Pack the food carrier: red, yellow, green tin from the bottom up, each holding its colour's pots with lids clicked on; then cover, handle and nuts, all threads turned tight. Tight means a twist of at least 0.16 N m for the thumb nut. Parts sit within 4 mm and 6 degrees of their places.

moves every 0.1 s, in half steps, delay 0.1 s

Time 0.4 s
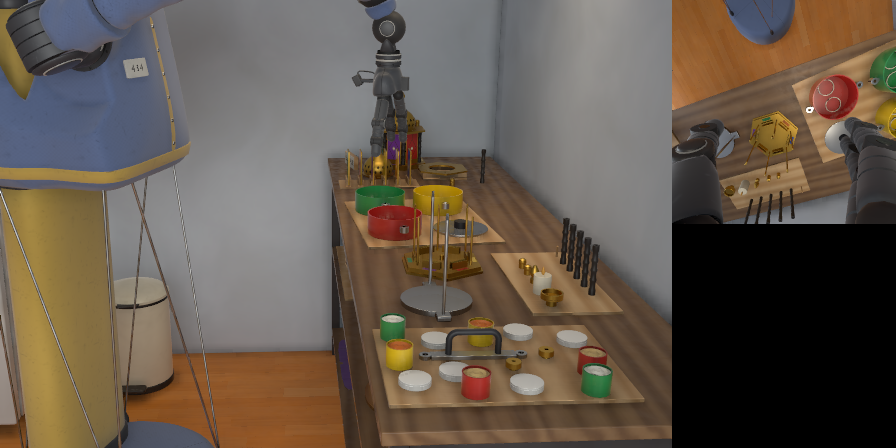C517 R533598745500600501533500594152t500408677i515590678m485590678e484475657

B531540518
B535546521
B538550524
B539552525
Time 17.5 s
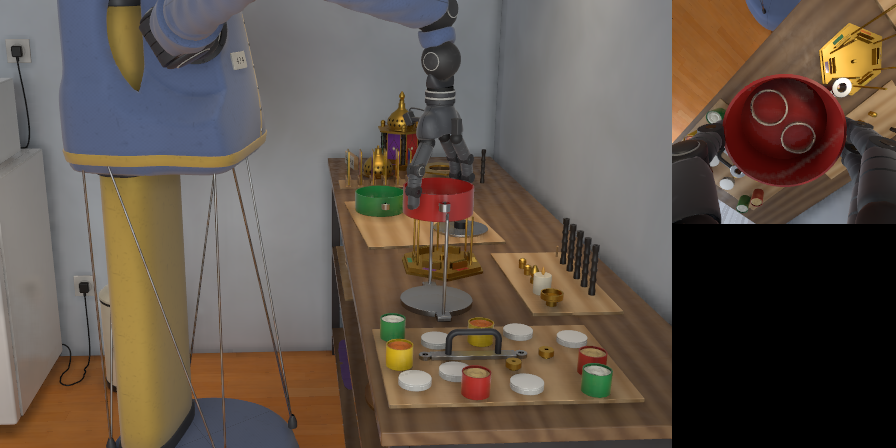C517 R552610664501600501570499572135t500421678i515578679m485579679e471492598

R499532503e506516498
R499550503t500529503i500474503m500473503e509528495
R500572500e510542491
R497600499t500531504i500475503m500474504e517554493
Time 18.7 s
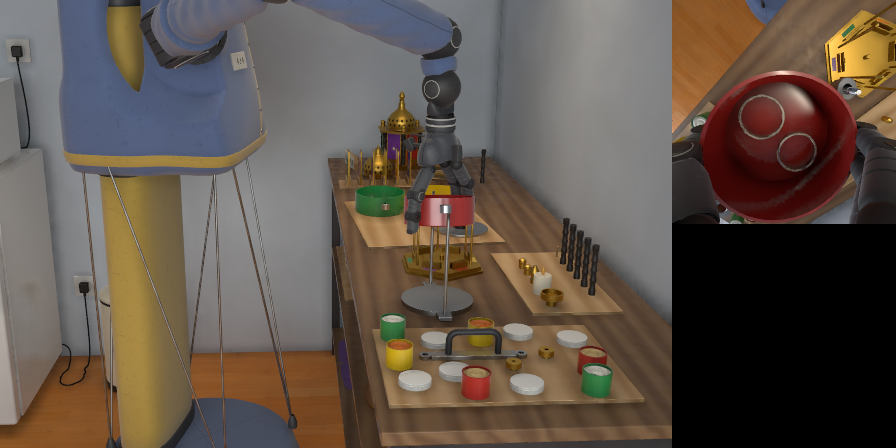C517 R553622664501600500570499572141t500415675i515579677m485579677e476497599

R499498503
R497496503
R497494503504500499500
R499488503508500498500
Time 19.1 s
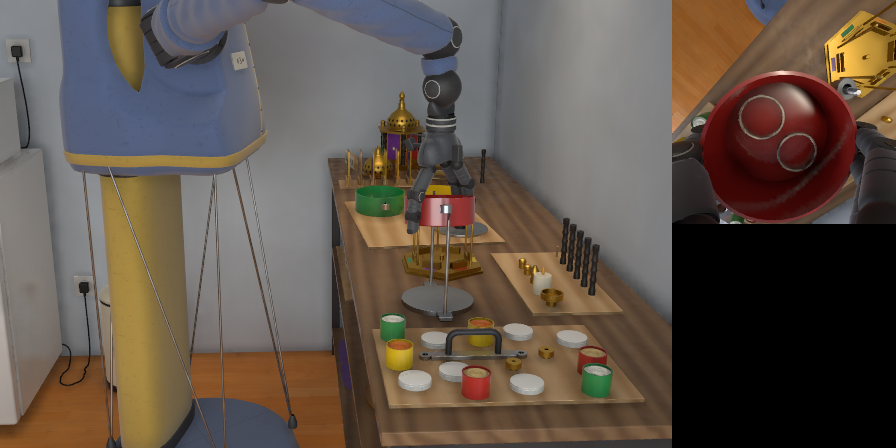C517 R553622665500600501570499572141t500415675i515579677m485579677e476497599

R499482503512500498500
R499478503516500497500
R501476504516498497500
R501476504516498499500
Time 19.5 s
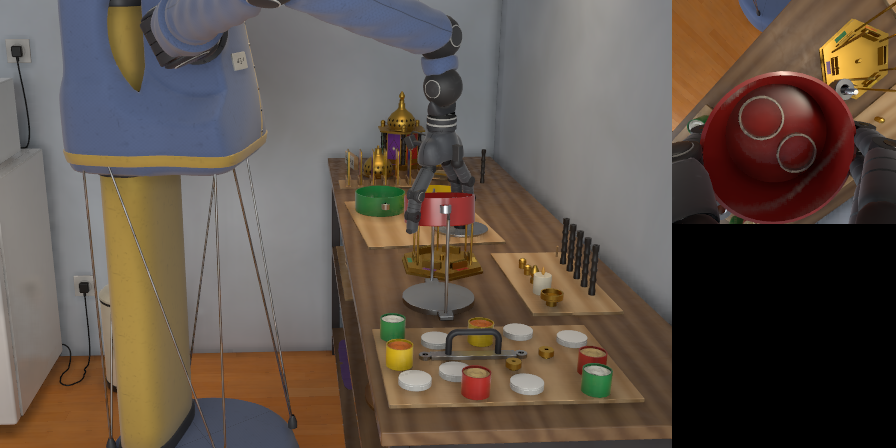C517 R553621664501600507570495571141t500415675i515578677m485579677e472498597

R502478506512498498500
R499484504508496500500
R501486502504496499500
R500488500502496499500
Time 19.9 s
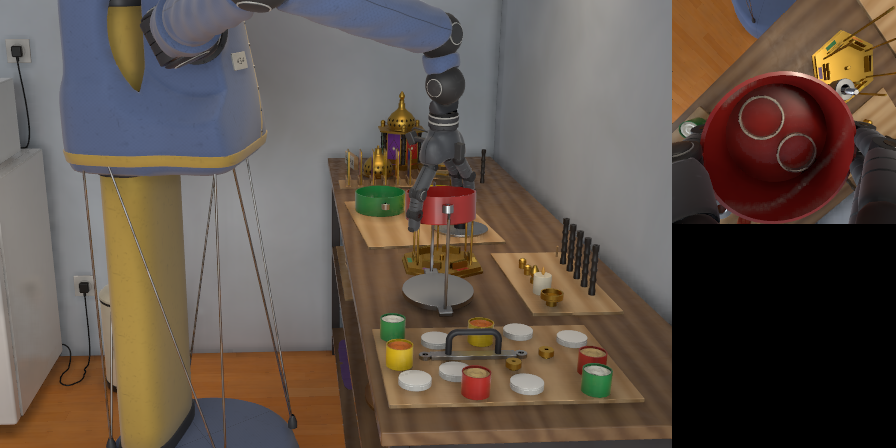C517 R553619665500599514568490572141t500415675i515578677m485579677e468500595

hold
R499488503
hold
hold
hold
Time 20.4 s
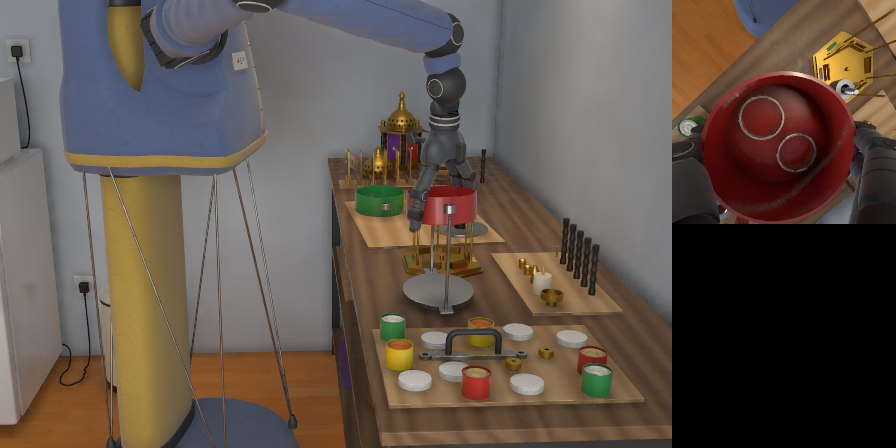C517 R554619665500599514567490573141t500415675i515578677m485579677e468500595

hold
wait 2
R499490503497500499500
R496492501494500500500e508490506
R496494501492500500500e513488508
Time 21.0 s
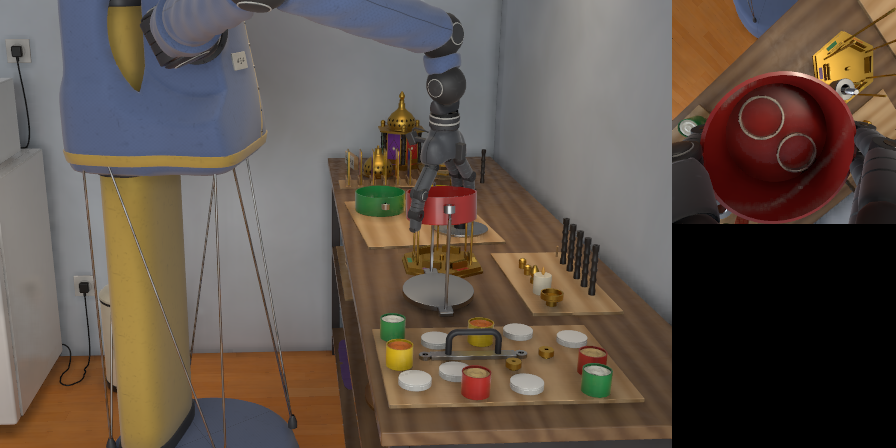C517 R554619665500599513567490573141t500415675i515578677m485579677e469500595

R499494503492500500500
R499496503492500500500
R499496503492500500500
R498498501494500500500
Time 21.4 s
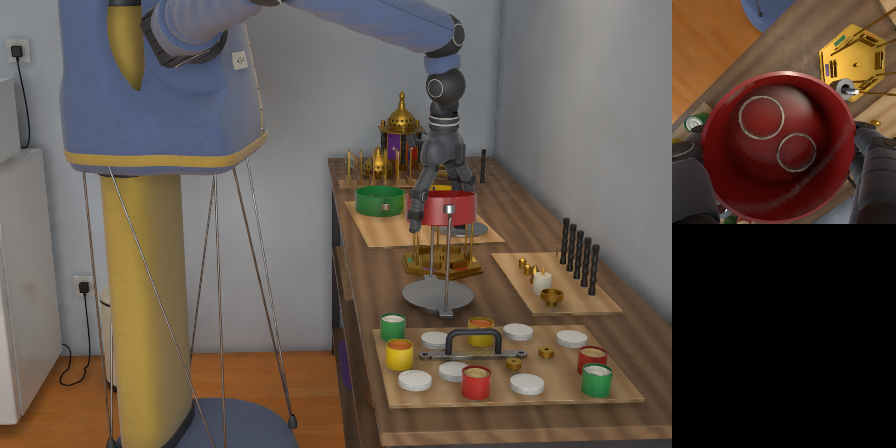C517 R554620665500600506567496574141t500415675i515578677m485579677e474497598

R496502501494500500500
R496502499
R497502499
hold
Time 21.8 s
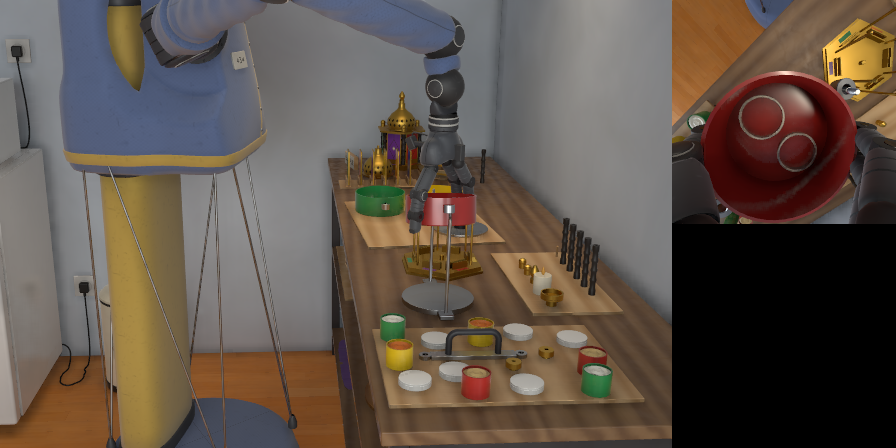C517 R554621665500600503567498574141t500416675i515579677m485579677e475497599

hold
hold
hold
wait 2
R498500501502500499500
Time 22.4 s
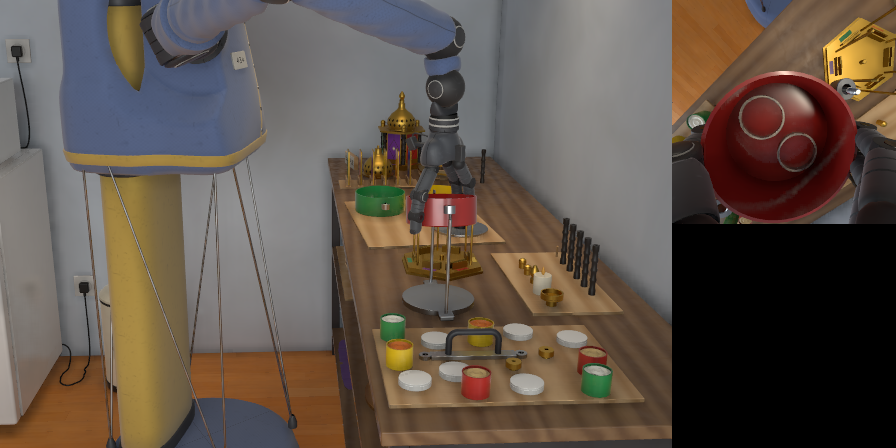C517 R554622665500600503567498574141t500416675i515579677m485579677e476497599

R500502506504500499500
R499504504506498498500
R499504503508498500500
R497506503511500501500
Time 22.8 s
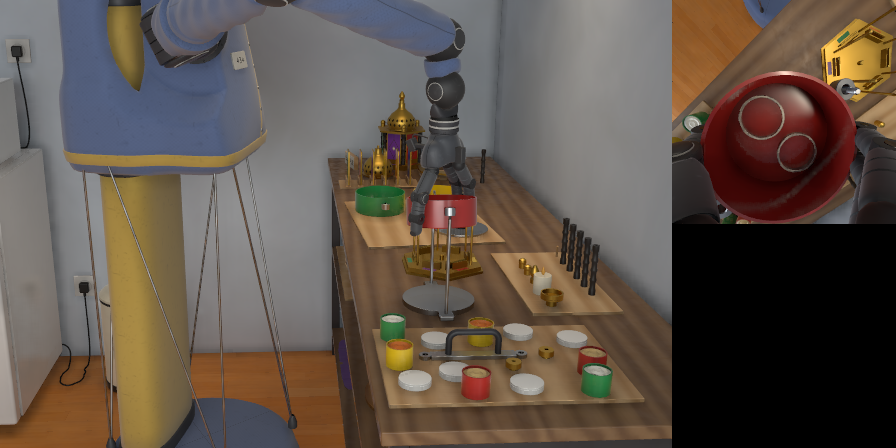C517 R554623665500600506567495575141t500415675i515578677m485579677e474499597

R497506503511500501500
R497508503511500501500
R499510503511500501500
R499516503508500500500
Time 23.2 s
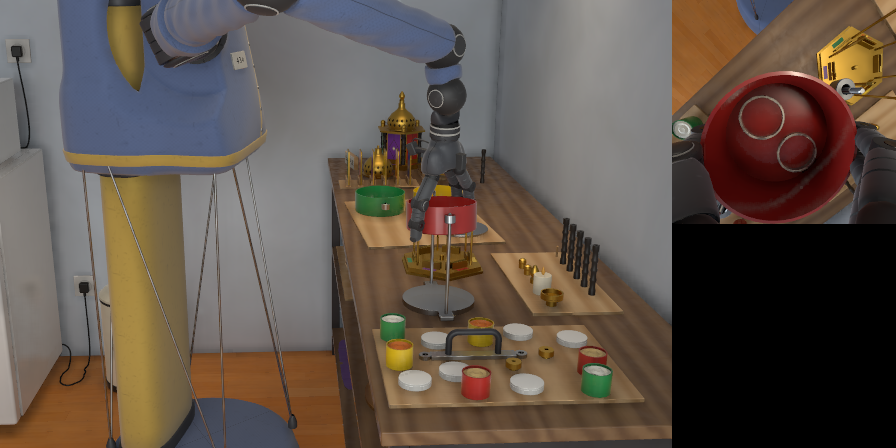C517 R554625666500599514567490574141t500415675i515578677m485579677e471503595

R497518503e497510497
R497518503502502499500
R499512503
R497506503500500500500
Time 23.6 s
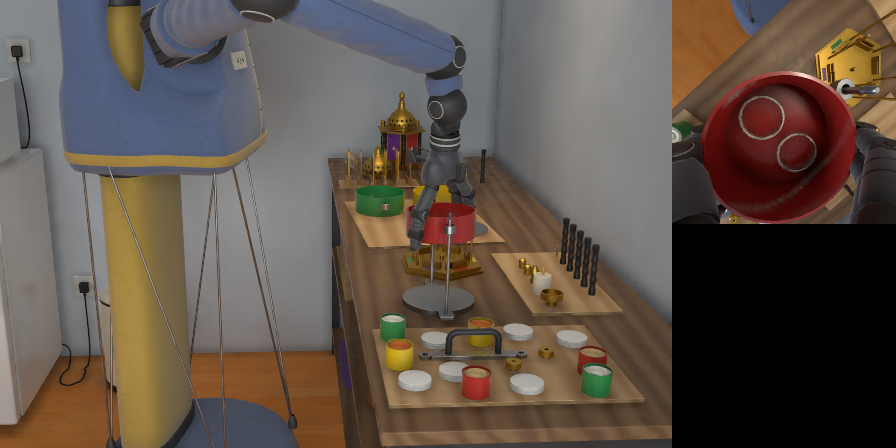C517 R554630666500599517567488573141t500415675i515578677m485579677e471505595

R499500503
R499496503
hold
hold
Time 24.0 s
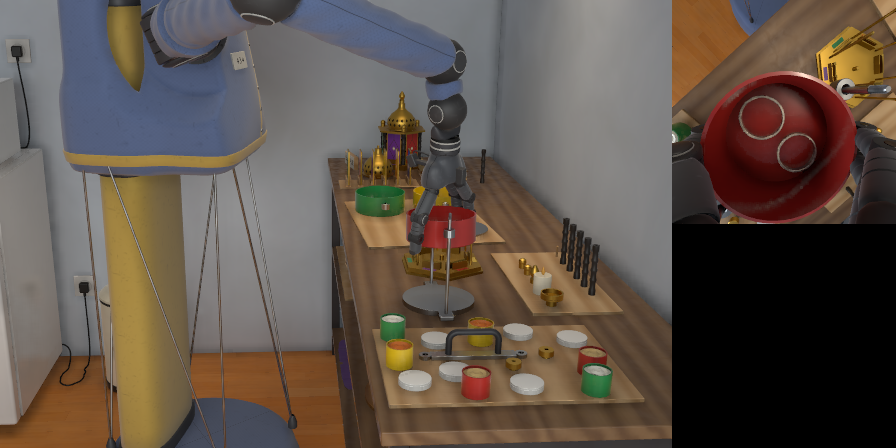C517 R554631666500599517567488573141t500415675i515578677m485579677e471505595

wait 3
R499514503499500503500e508526498
R499532503e511546496
R499552503
R499562503500498500500
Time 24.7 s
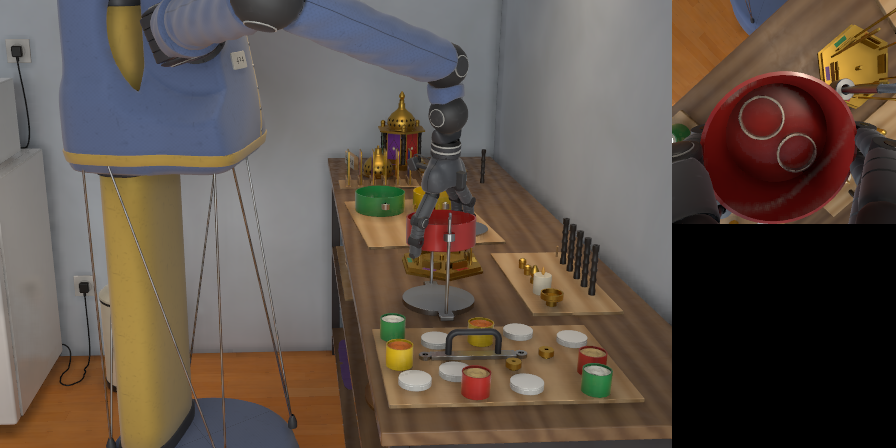C517 R554634666498599516567489573141t500415675i515578677m485579677e472509594

R497566503
R499566503
R499560503497500499500e519528507
R497552503e519522509
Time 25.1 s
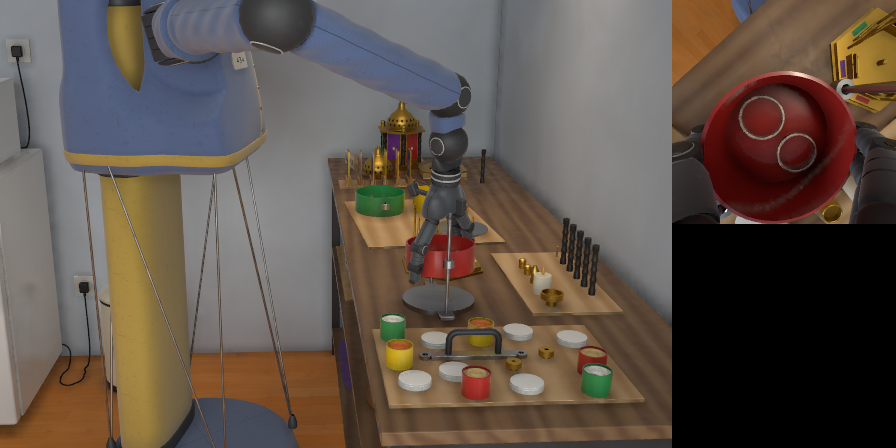C517 R554649666498599517566489574141t500415675i515578677m485579677e476517595

R499538503497500499500
R499530503497500499500
R499520503497500499500
R497514503t500526505i500481504m500480504
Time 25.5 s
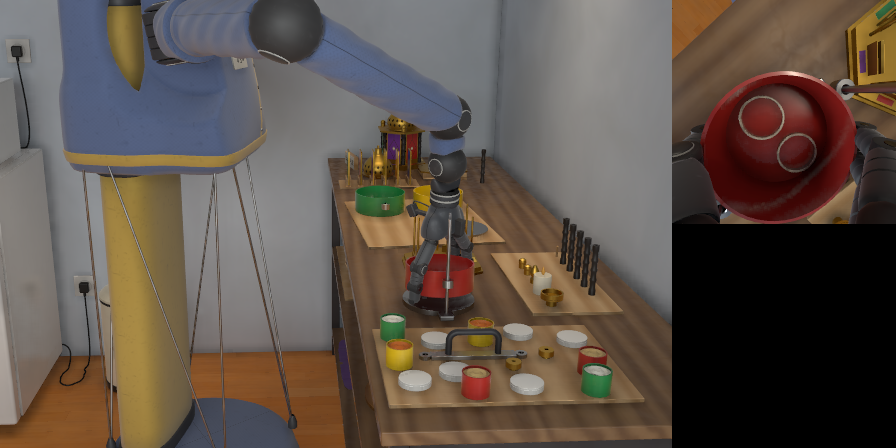C517 R554659666498599514567490574141t500415675i515578677m485579677e480521596

Rt500509502i500494502m500493502
R499500503t500499500i500501500m500501500
R499496503t500498500i500502500m500502500
R499496503498500501500t500498501i500502501m500502501
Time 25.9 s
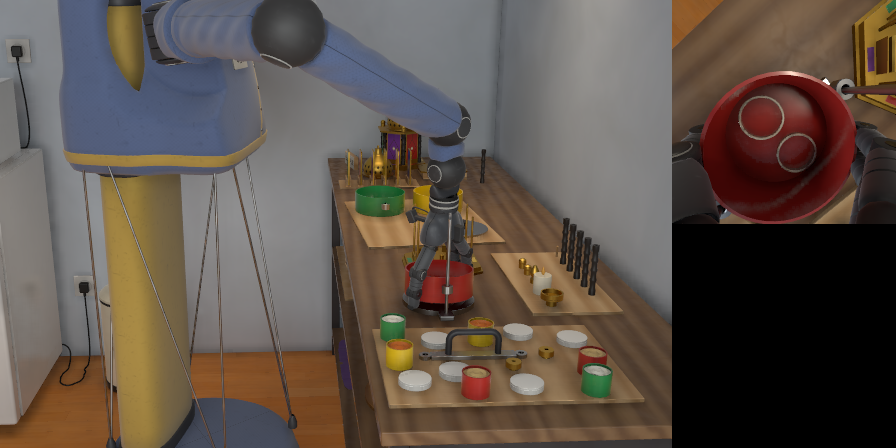C517 R554661666498599514566491574147t500413674i515581677m485582676e480522596

Rt500498501i500503501m500502501
Rt500497502i500509501m500505502
Rt500500503i500509501m500504502
Rt500500502i500507500m500506501
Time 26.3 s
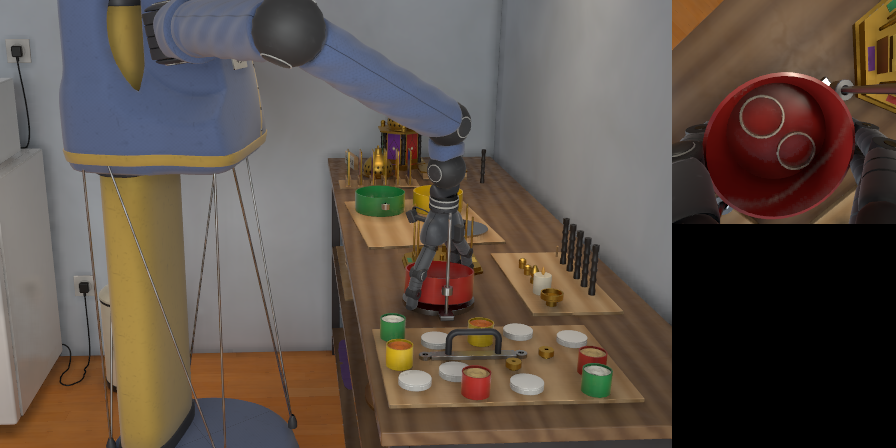C517 R554661666498599514567491574152t500407674i515587677m485588677e480522597

R499498504t500503503i500502501
Rt500505503i500498501m500498502
Rt500507504i500496502m500494503
R499500503t500509504i500493503m500491504
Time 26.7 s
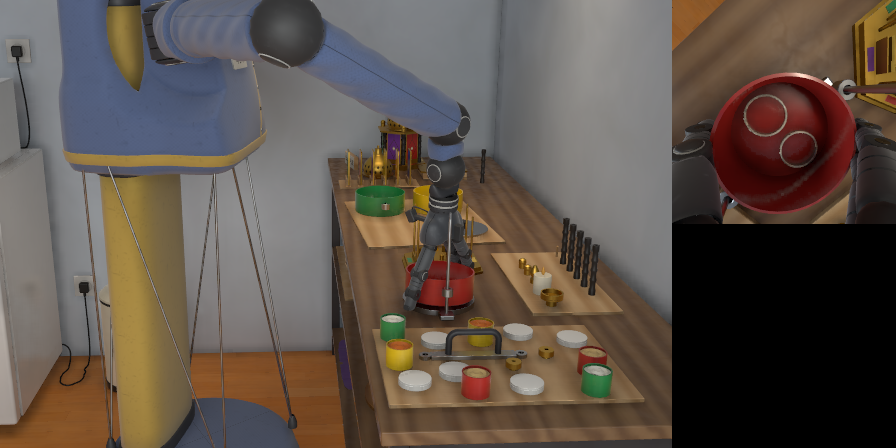C517 R554660666498599514566490574152t500402674i515597676m485599675e480522596

Rt500510505i500492503m500489505
R496500501498500501500t500511505i500491504m500488505
R496502501i500491503m500488505
Rt500510504m500487505
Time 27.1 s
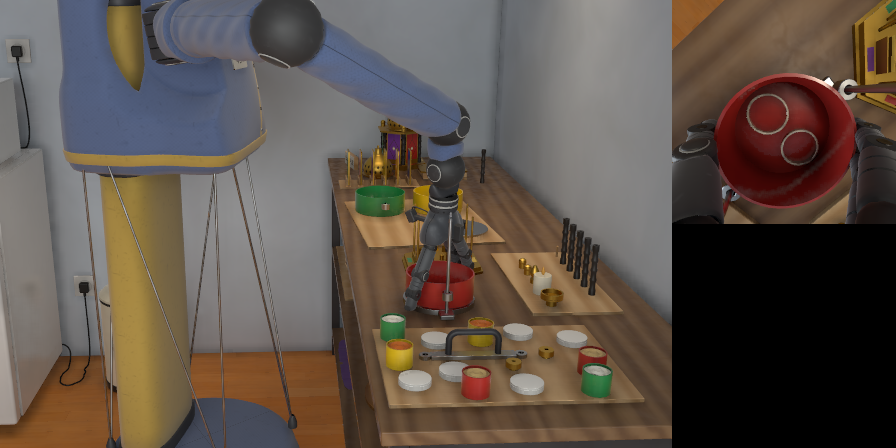C517 R554661666499599514566490574152t500405676i515594677m485596676e480522596

Rt500510504i500491503m500487505
Rt500510504i500491503m500486505
Rt500509504m500486505
Ri500492504
Ri500492504m500486505
hold
Ri500490504
Rt500510504m500486505
Ri500489504m500486506
hold
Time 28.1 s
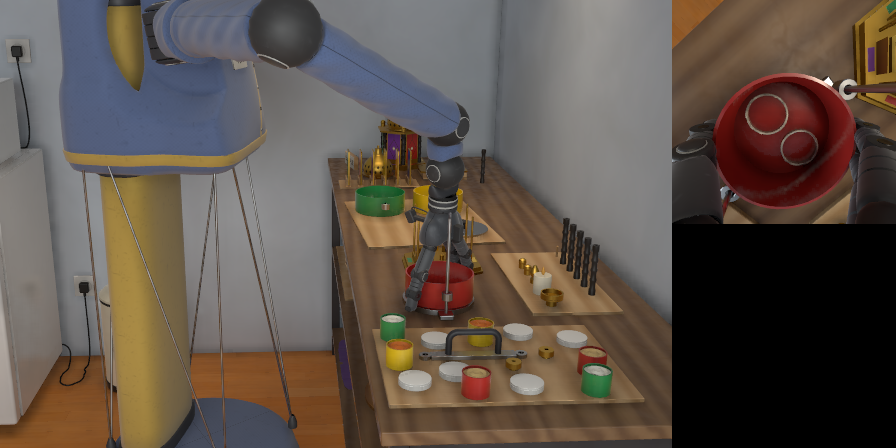C517 R554661666499599515566490574152t500407676i515591678m485592677e479522596

hold
Rt500510504i500490504m500485506
R496498501m500484506
R496486501
R498470501494500502500i500490504m500484506
R501450502485500498500m500484506
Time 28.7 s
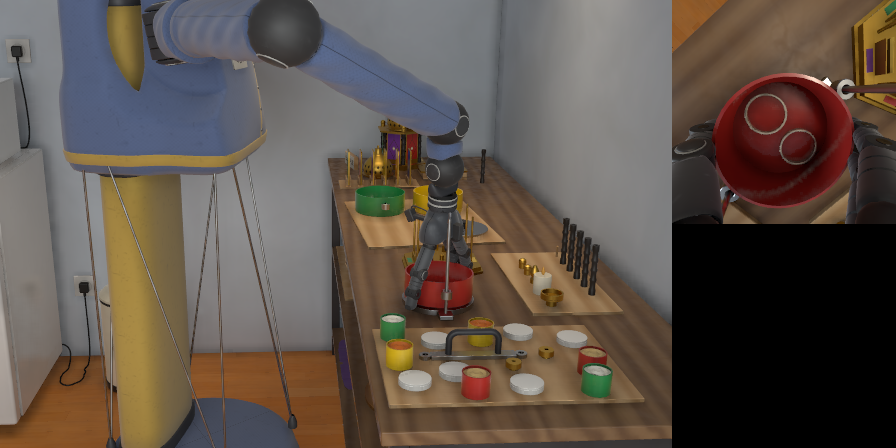C517 R554659665499599514566490574152t500409677i515589679m485590678e479522596

R501438504479502498500t500508504
R502428506480500498500i500497501m500492502
R502418506487500500500t500499500i500505498m500498500
R499402504494500500500t500496498i500508497m500507497
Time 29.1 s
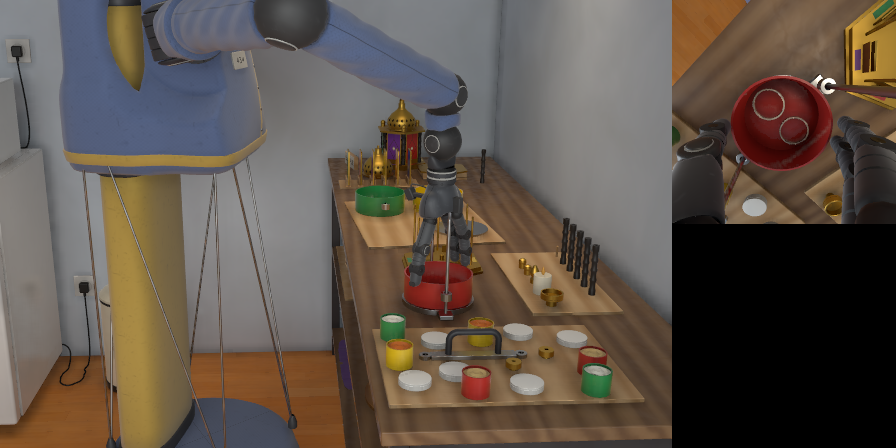C517 R554646665501600502566498575140t500417681i515582681m485577683e481515598

R498390501t500493497m500512496
R498384501t500494497m500511496e476452497
R499384503t500496498i500502499m500507497e480446502
R499380504e480446504
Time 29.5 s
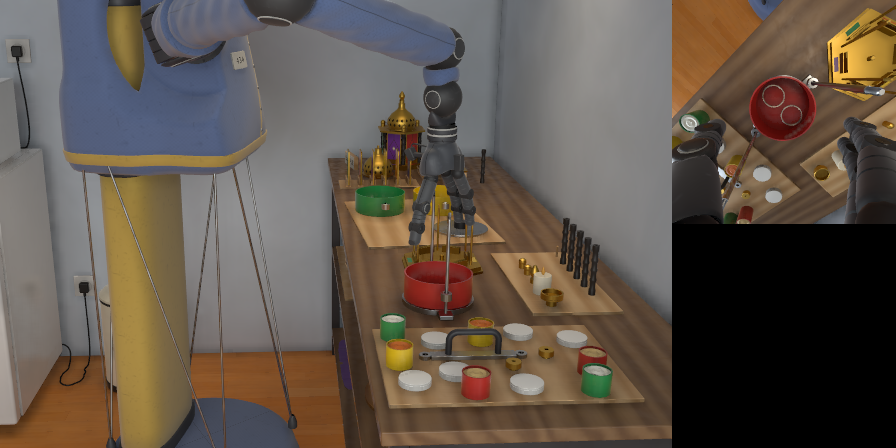C517 R554624665501600501567498574152t500410678i515589679m485588679e477505597

R500384500t500499499m500502499e480452504
R506406473e474466498
R514436443t500504500i500496500m500496500e468478491
R521482418t500512500i500488500m500488500e470480492
